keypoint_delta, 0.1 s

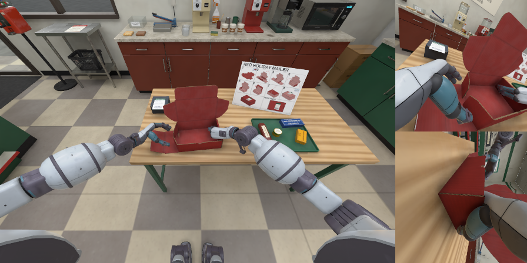R 122 689 553, 1 61 79, -100 2 0, 3, tips 18 44 152, 28 67 152, 7 69 154. L -177 653 480, 82 57 7, 9 -1 -100, 98, tips 21 1 153, 30 -117 154, 6 -118 154. Base. Head 0 52. Camera 716, 0 79 62, 100 0 0

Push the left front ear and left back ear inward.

R499509497497493505506493506t508533485i501484493m500486493 L519506499502500498498500507t500500500i500500500m500500500 B500500500
